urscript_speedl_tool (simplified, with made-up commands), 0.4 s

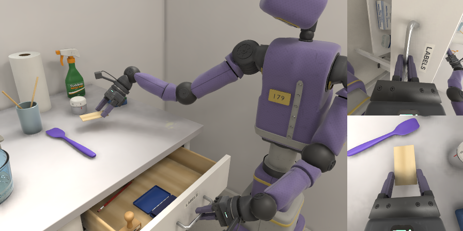R -262 433 901, -62 67 -41, -55 0 84, 49. L 87 587 557, -81 48 33, -39 -87 31, 10. Camera 1388, 1 44 90, 100 -1 0

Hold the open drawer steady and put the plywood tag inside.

right: speedl(in_tool([-0.035, -0.116, -0.043, 0.05, 0.00, -0.05]), a=5)
right: rq_move(108)
left: speedl(in_tool([0.000, 0.000, 0.000, 0.00, 0.00, 0.00]), a=5)
left: rq_move(255)
